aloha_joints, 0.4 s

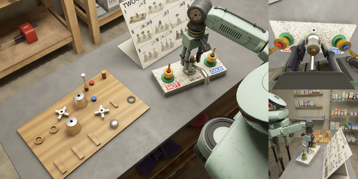R joints 103 109 -71 108 116 -104 34, 519 -299 90, -6 2 -100, -39 -92 0, 52. Torso joints 580. Base. Camera 172 435 943, 40 -44 -80, -75 -66 -1
[1.797, 1.895, -1.246, 1.887, 2.021, -1.814, 0.588, 0.43, 0.580, 0.000, 0.000, 0.000]

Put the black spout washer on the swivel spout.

[1.751, 1.954, -1.156, 1.801, 2.093, -1.906, 0.609, 0.43, 0.581, 0.000, 0.000, 0.000]
